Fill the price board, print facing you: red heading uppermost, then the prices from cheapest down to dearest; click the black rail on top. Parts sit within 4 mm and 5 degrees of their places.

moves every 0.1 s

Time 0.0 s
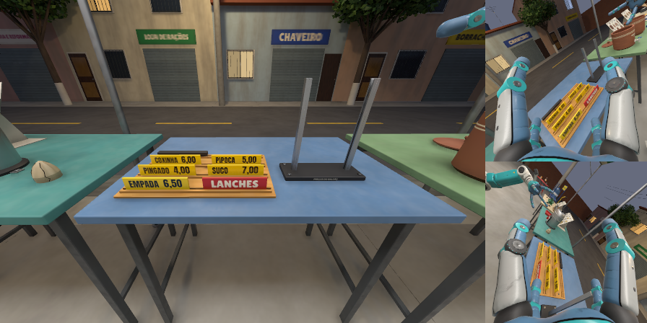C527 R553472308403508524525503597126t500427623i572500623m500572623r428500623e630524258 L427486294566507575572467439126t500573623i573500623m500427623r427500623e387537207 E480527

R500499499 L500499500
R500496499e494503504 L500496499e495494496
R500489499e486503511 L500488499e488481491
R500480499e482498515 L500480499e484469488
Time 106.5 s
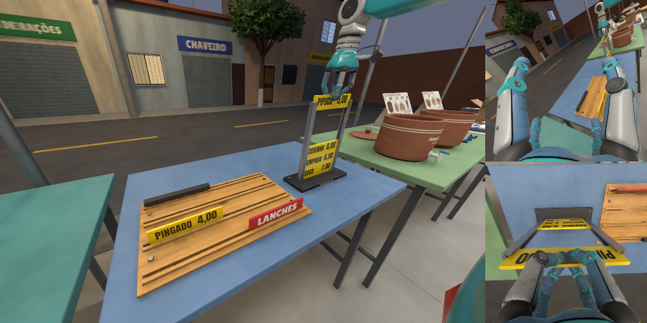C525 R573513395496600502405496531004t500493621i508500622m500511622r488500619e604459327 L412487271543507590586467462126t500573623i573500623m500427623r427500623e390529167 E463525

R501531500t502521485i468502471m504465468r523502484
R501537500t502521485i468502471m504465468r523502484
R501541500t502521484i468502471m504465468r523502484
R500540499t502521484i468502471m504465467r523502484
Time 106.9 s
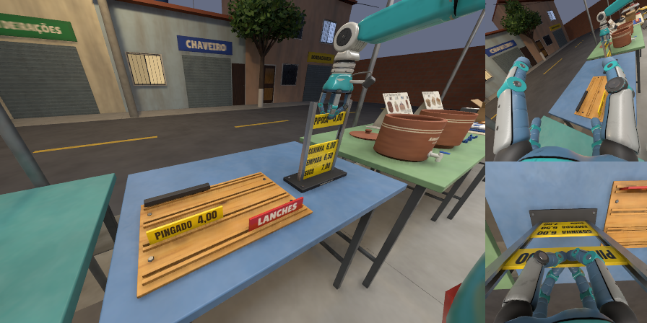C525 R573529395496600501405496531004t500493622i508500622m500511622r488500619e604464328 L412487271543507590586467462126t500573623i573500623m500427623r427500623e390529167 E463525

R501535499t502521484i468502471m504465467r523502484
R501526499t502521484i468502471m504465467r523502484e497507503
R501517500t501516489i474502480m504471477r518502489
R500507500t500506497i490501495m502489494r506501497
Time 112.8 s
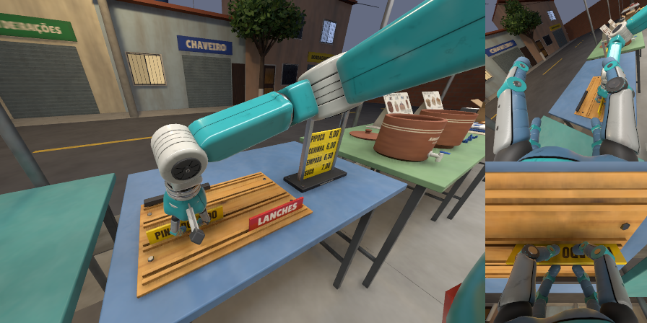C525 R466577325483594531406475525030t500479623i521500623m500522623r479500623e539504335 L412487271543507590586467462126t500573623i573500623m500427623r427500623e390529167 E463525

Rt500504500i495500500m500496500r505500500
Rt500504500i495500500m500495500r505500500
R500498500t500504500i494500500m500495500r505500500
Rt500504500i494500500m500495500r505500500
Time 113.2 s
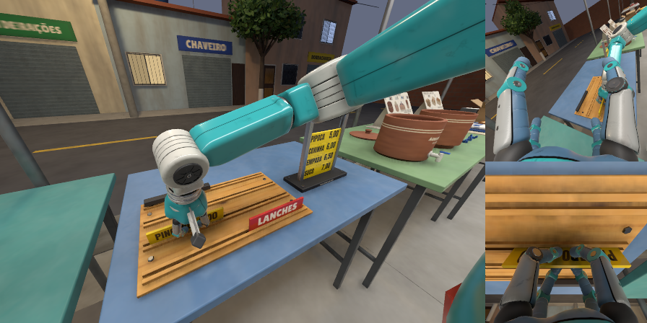C525 R466578325483594531406475525020t500484623i516500624m500517623r484500623e539505335 L412487271543507590586467462126t500573623i573500623m500427623r427500623e390529167 E463525

Rt500504500i494500500m500495500r505500500
Rt500504500i494500500m500495500r505500500
Rt500504500i499500499m500495500r501500499
Rt500505500m500499500
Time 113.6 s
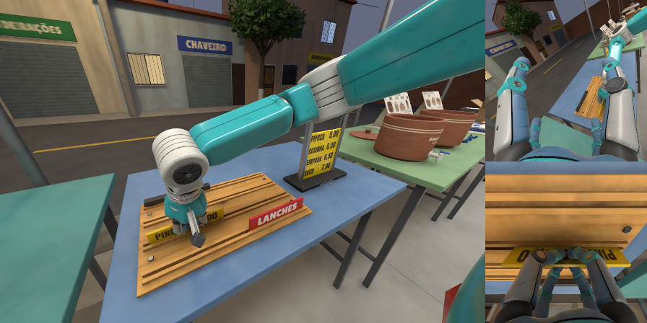C525 R466578325483594531406475525011t500488623i512500624m500513624r487500624e539505335 L412487271543507590586467462126t500573623i573500623m500427623r427500623e390529167 E463525

Rt500505497i489500494m500491495r510500495
Rt500514491i474500484m500477485r525500485
Rt500522483i465500473m500467473r535500473
R500495500t500523482i463500468m500466470r536500469
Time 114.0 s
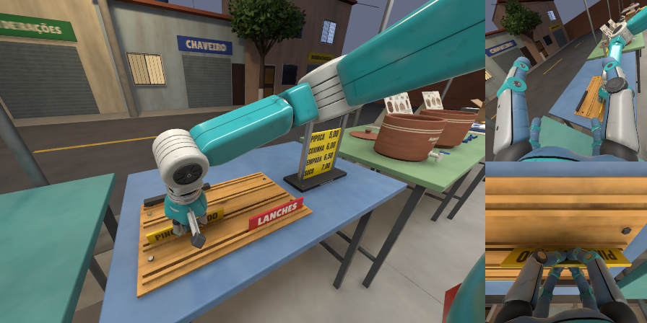C525 R466578324483594530406475524005t500491622i510500623m500510622r490500622e539505335 L412487271543507590586467462126t500573623i573500623m500427623r427500623e390529167 E463525

R500480500m500467471r534500470
R501463501e501478508
R504452502m500468472r534500471
R508450503i464500469
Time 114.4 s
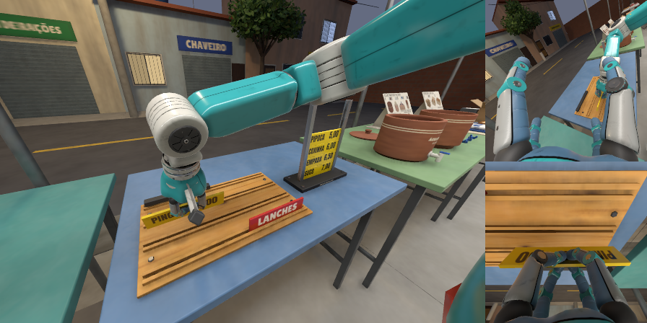C525 R467563325483594531406475525005t500491621i509500623m500510622r491500622e540497337 L412487271543507590586467462126t500573623i573500623m500427623r427500623e390529167 E463525

R516451510
R523453517
R528455521
R530457523
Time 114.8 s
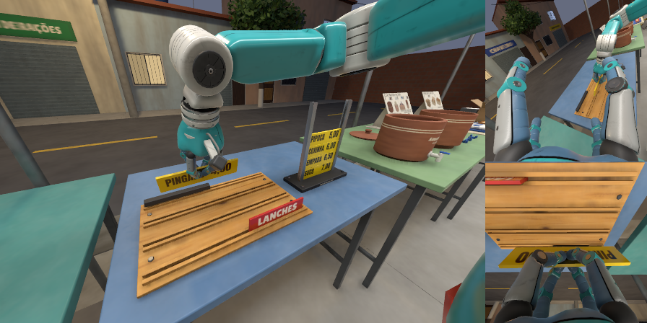C525 R477543333483594531406475525005t500491621i509500623m500510622r491500622e551485342 L412487271543507590586467462126t500573623i573500623m500427623r427500623e390529167 E463525

R531458523e538468504
R531458523
R530458523
R531458523
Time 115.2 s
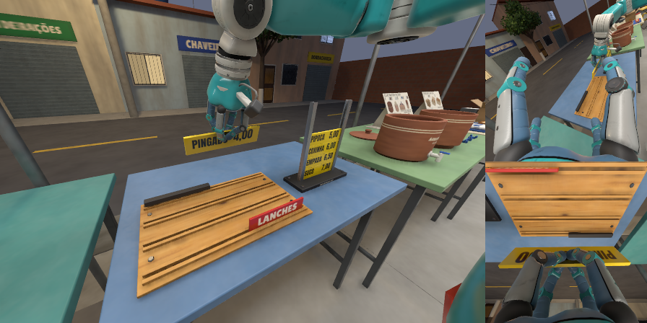C525 R490526343483594531406475525005t500491621i509500623m500510622r491500622e568472343 L412487271543507590586467462126t500573623i573500623m500427623r427500623e390529167 E463525

R531458524
R531458524
R532460524
R534462524499500499500
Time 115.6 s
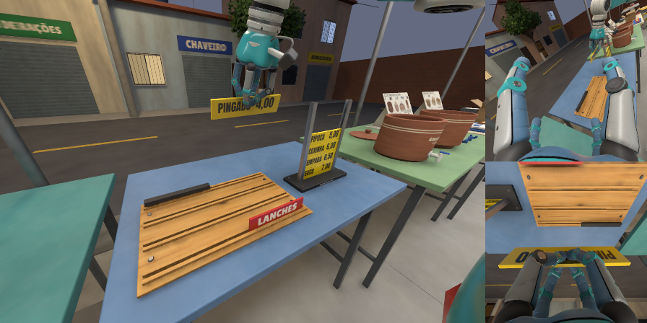C525 R504509354483594531406475525005t500491621i509500623m500510622r491500622e583462338 L412487271543507590586467462126t500573623i573500623m500427623r427500623e390529167 E463525

R537466526
R540471527
R543477527498501498500
R545482528495501496500
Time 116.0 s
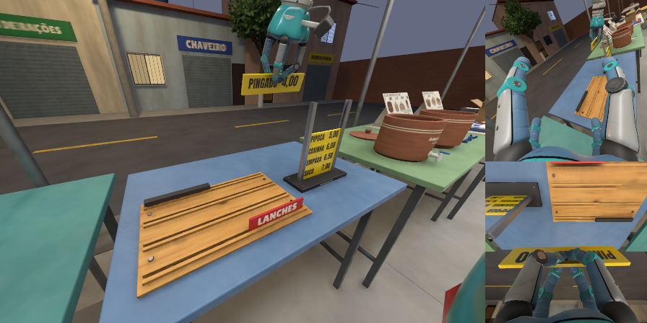C525 R521498366486595528406478526005t500491621i509500623m500510622r491500622e597457331 L412487271543507590586467462126t500573623i573500623m500427623r427500623e390529167 E463525

R546488528494501495500t500521484i464500468
R548494528494501494500
R549498528494500494500
R549501527494500495500e510498492
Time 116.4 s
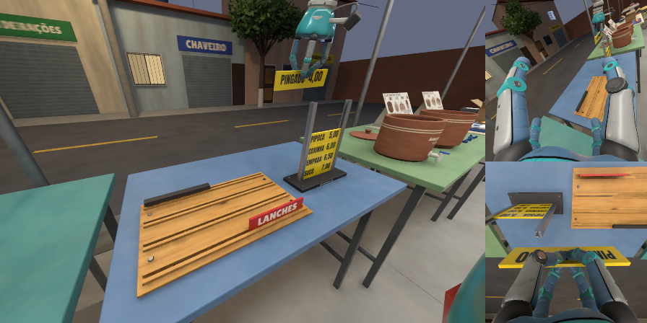C525 R542496378493598519405488528005t500491621i509500623m500510622r491500622e603455327 L412487271543507590586467462126t500573623i573500623m500427623r427500623e390529167 E463525

R548502527494501495500e506496494
R548502527495501495500e503501498
R548502527495501495500e500503501
R547503526495501495500
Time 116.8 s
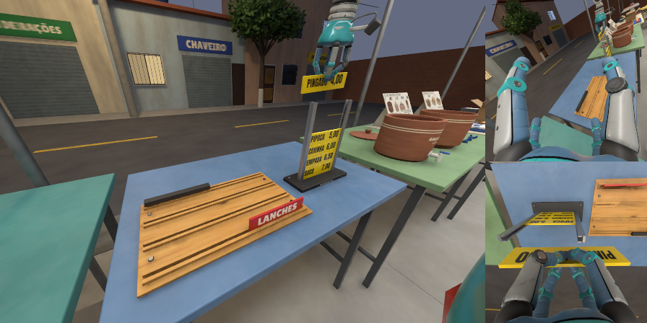C525 R563498389501599510405497530005t500491621i509500623m500510622r491500622e605455325 L412487271543507590586467462126t500573623i573500623m500427623r427500623e390529167 E463525

R539501521496500496500
R529501515497500496500
R515500508
hold
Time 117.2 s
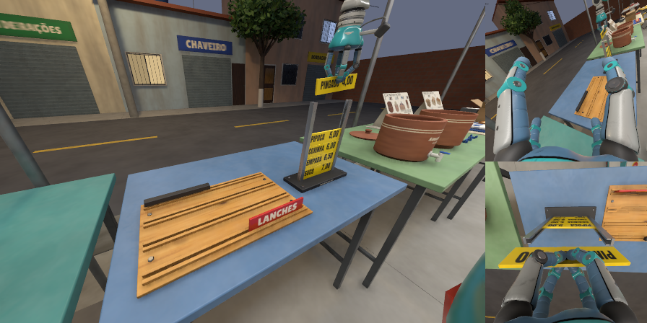C525 R573499395505600506405502530005t500491621i509500623m500510622r491500622e603457327 L412487271543507590586467462126t500573623i573500623m500427623r427500623e390529167 E463525

hold
R500498499500500500500
hold
Ri464500467m501467471r533500472
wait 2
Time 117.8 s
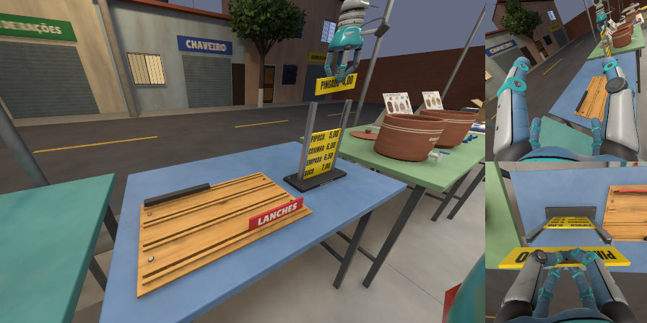C525 R573499395505600506405503530005t500491621i509500623m500510622r491500622e603457327 L412487271543507590586467462126t500573623i573500623m500427623r427500623e390529167 E463525

hold
R500498499
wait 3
R501506500500499500500
R502513501500498500500
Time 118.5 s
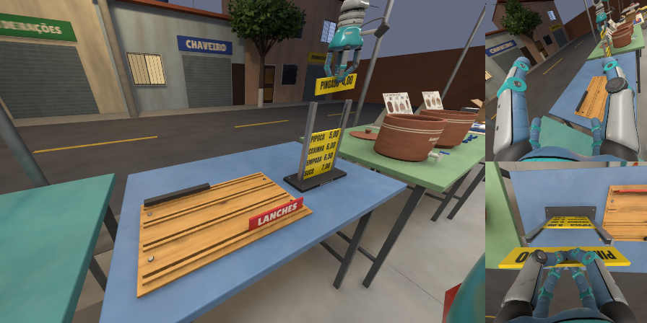C525 R573500395505600506405503530005t500491621i509500623m500510622r491500622e603457327 L412487271543507590586467462126t500573623i573500623m500427623r427500623e390529167 E463525

R502515500500498500500
R501514500
R498511498
R497509498500500501500
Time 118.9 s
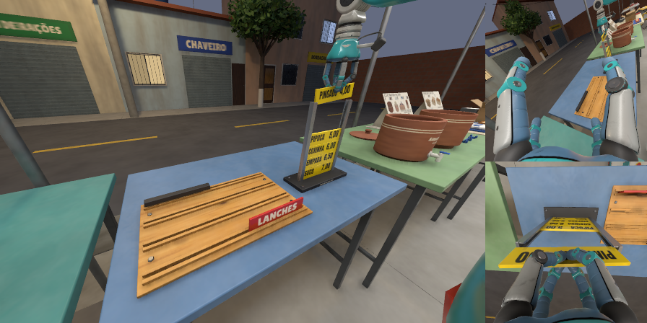C525 R573506395505600506404503528005t500491621i509500623m500510622r491500622e604458327 L412487271543507590586467462126t500573623i573500623m500427623r427500623e390529167 E463525

R499507499498500504500m501467471
R502508500497500506500i464501466m501467471r533501473
R502513501497500506500m501467471r533501473
R503519501498500505500m501467471r533501473
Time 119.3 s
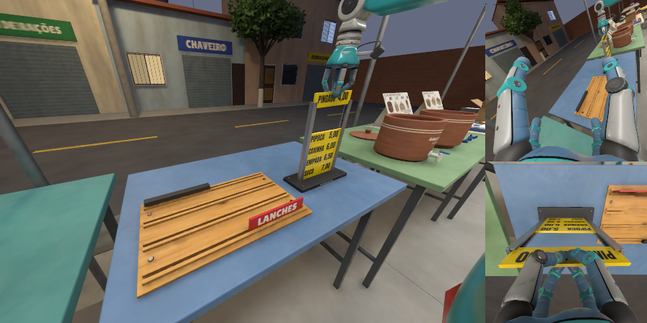C525 R573511395498600503404497528005t500491621i509500623m500510622r491500622e604460327 L412487271543507590586467462126t500573623i573500623m500427623r427500623e390529167 E463525

R502525500m501467471r533501473
R501529500m501467471r533501473
R500531500m501467471r533501473
R500530499m501467471r533501473
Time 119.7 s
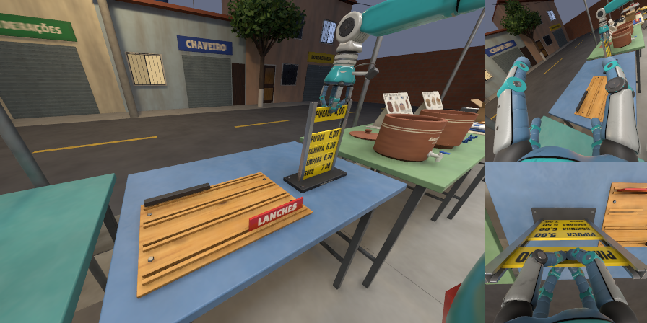C525 R573523395495600502404495528005t500491621i509500623m500510622r491500622e605464328 L412487271543507590586467462126t500573623i573500623m500427623r427500623e390529167 E463525

R501523499m501467471r533501473
R501515500t500517489i470501477m501473480r526501481
R501507500500500500500t500506497i488500494m501490495r510500495
R500502499t500499500i501500500m500501500r499500500
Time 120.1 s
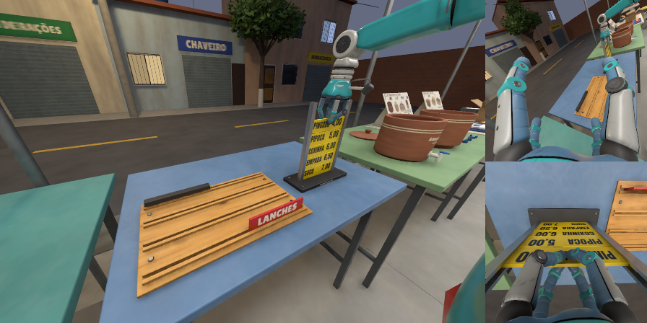C525 R574531395495600502404495528006t500491622i509500623m500510622r490500622e604466328 L412487271543507590586467462126t500573623i573500623m500427623r427500623e390529167 E463525

R500500499t500498500i502500500m500502500r498500500
Rt500497499i503500499m500503499r497500499
Rt500497499i504500499m500503499r497500499
Rt500486500i515500499m500513500r487500500
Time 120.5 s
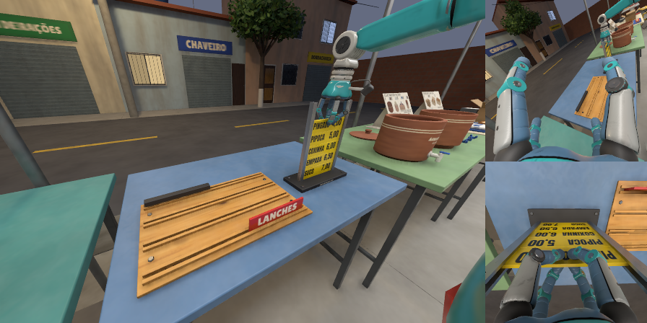C525 R573531395495600502404495528013t500487622i513500623m500513622r487500622e604466328 L412487271543507590586467462126t500573623i573500623m500427623r427500623e390529167 E463525

Rt500482501i519500500m500517501r482500501
R501497500t500489501i513500500m500512501r487500501
R501483500t500496501i505500501r494500501
R500464499r499500500
